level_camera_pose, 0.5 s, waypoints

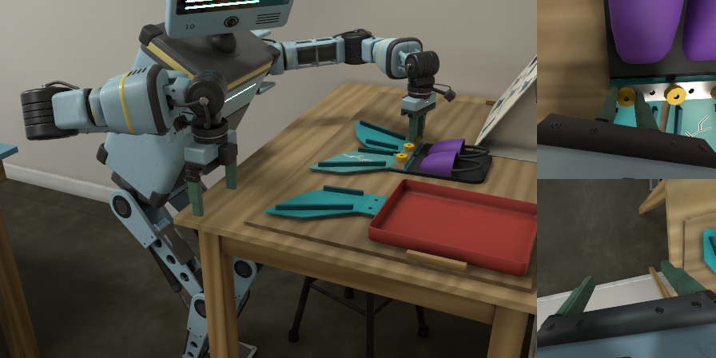R -119 534 1012, 0 100 0, 47 0 88, 110. L 405 651 1570, 0 100 -1, -68 0 -73, 28. Base. Camera 703, -1 44 90, 100 3 0
R470633503500600500547500588110 L601663643500600499432500427028 B500500500

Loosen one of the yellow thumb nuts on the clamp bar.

L601663643500600499510499400000
